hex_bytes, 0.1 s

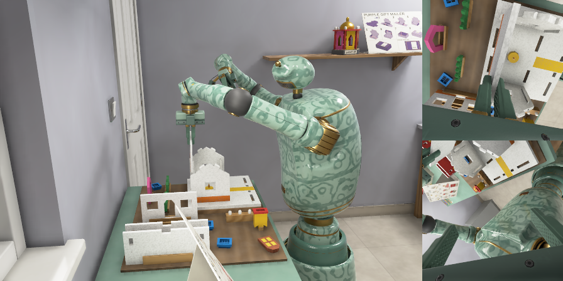R 81 289 1730, 13 66 -74, 37 65 66, 110. L -94 420 1463, -2 100 1, 100 2 7, 6. Base. Camera 1479, -1 28 96, 100 3 0

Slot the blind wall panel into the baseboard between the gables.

8008008008008008000008177E78387D67E17FEF49800800800
